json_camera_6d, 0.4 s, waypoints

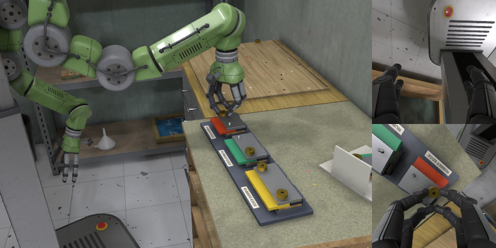R 116 -44 1140, 5 86 50, -82 -25 51, 18, tips 19 -17 147, 18 17 147, -18 6 143, -18 -6 143. L -479 178 1557, -31 91 27, 53 40 -74, 126, tips 18 74 147, 18 -74 147, -18 -74 147, -18 74 147. Base. Camera 1465, -5 -86 -50
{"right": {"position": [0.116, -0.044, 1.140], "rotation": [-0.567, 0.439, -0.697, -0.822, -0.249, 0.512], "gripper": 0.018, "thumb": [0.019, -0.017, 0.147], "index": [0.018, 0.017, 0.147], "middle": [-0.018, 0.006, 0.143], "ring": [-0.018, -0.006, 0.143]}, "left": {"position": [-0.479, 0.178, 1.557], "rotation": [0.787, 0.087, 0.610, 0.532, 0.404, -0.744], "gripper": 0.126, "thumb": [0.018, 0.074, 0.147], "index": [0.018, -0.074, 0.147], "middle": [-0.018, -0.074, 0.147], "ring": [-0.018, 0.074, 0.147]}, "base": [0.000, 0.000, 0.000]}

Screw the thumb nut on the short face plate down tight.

{"right": {"position": [0.124, -0.038, 1.129], "rotation": [-0.994, 0.095, -0.053, -0.094, -0.500, 0.861], "gripper": 0.003, "thumb": [0.019, -0.006, 0.143], "index": [0.018, 0.002, 0.141], "middle": [-0.018, 0.003, 0.142], "ring": [-0.018, -0.003, 0.142]}, "left": {"position": [-0.479, 0.178, 1.557], "rotation": [0.788, 0.087, 0.610, 0.532, 0.404, -0.744], "gripper": 0.126, "thumb": [0.018, 0.074, 0.147], "index": [0.018, -0.074, 0.147], "middle": [-0.018, -0.074, 0.147], "ring": [-0.018, 0.074, 0.147]}, "base": [0.000, 0.000, 0.000]}
